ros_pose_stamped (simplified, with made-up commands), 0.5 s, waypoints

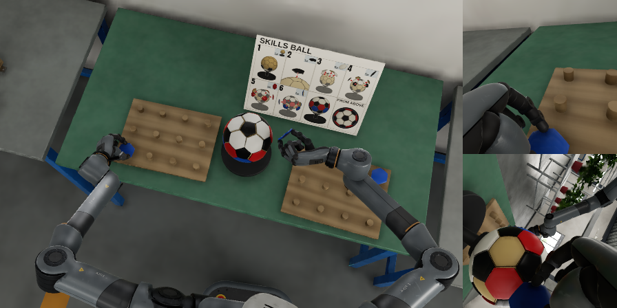R 627 -35 1014, 73 66 -17, -67 74 -3, 20, tips 15 21 123, 26 71 125, 6 45 64, -14 43 56. L 580 510 827, 18 -37 -91, -84 -54 5, 20, tips 16 -21 123, 26 -71 125, 6 -45 64, -14 -43 57. Base. Camera 103 66 2334, 32 5 -95, 14 -99 0
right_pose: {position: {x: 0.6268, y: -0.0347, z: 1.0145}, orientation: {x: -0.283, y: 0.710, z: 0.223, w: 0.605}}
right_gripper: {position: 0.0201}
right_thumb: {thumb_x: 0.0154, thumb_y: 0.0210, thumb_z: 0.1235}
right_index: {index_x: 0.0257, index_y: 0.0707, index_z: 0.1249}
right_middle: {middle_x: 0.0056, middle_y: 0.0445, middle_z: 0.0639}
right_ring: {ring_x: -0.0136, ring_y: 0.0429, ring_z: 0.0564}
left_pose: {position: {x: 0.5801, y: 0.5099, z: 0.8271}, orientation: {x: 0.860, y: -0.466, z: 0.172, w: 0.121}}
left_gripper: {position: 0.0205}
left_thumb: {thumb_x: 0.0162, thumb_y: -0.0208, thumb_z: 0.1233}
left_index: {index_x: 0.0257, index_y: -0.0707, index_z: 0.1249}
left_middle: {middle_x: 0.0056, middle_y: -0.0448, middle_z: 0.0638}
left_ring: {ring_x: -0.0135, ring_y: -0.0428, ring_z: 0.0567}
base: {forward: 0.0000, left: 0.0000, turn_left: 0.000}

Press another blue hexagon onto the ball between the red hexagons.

right_pose: {position: {x: 0.5882, y: -0.0161, z: 0.9597}, orientation: {x: -0.453, y: 0.627, z: 0.206, w: 0.600}}
right_gripper: {position: 0.0055}
right_thumb: {thumb_x: 0.0173, thumb_y: 0.0291, thumb_z: 0.1216}
right_index: {index_x: 0.0247, index_y: 0.0627, index_z: 0.1229}
right_middle: {middle_x: 0.0056, middle_y: 0.0446, middle_z: 0.0638}
right_ring: {ring_x: -0.0134, ring_y: 0.0430, ring_z: 0.0564}
left_pose: {position: {x: 0.5801, y: 0.5104, z: 0.8244}, orientation: {x: 0.860, y: -0.466, z: 0.171, w: 0.121}}
left_gripper: {position: 0.0054}
left_thumb: {thumb_x: 0.0171, thumb_y: -0.0320, thumb_z: 0.1216}
left_index: {index_x: 0.0247, index_y: -0.0597, index_z: 0.1230}
left_middle: {middle_x: 0.0056, middle_y: -0.0450, middle_z: 0.0646}
left_ring: {ring_x: -0.0134, ring_y: -0.0428, ring_z: 0.0567}
